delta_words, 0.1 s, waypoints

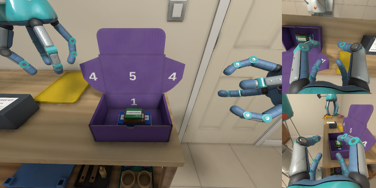R 178 123 186, -98 15 10, 18 71 68, 59, tips 0 -36 123, 36 0 123, 0 36 123, -36 0 123. L -195 94 247, 3 100 1, -68 2 -73, 60, tips 0 36 123, 36 0 123, 0 -37 123, -37 0 123. Base. Head 0 36. Camera 333, 0 58 81, 100 0 0

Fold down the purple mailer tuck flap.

R left 9 up 16 away 25 tipaway 0 close 8t500506499i492500498m500492498r508500498 L left 5 up 8 away 4 ccw 6 tipright 5 close 7t500495499i493500499m500506499r507500499 B500500500 E500500
